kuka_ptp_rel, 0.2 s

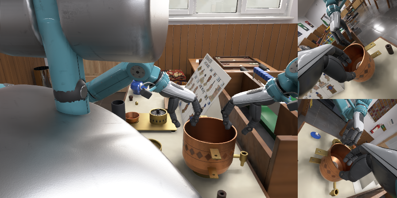R joints 99 12 -65 54 110 -83 -61, 613 -9 188, -3 14 -99, -18 97 14, 30, tips 15 24 124, 24 69 125, 6 69 125. L joints 75 42 -45 123 61 -81 26, 537 118 186, 11 -8 -99, -77 63 -13, 30, tips 15 -24 124, 24 -70 125, 6 -70 125. Torso joints 154. Base. Camera 29 -243 529, 64 65 -40, 71 -70 -1

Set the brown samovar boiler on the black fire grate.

R: PTP_REL {A1 -1.10, A2 -0.08, A3 -0.10, A4 -0.35, A5 -0.47, A6 0.56, A7 -0.97}
R: GRIP(30.0)
L: PTP_REL {A1 -1.58, A2 0.23, A3 -0.53, A4 -0.06, A5 -1.33, A6 1.36, A7 -0.43}
L: GRIP(30.5)
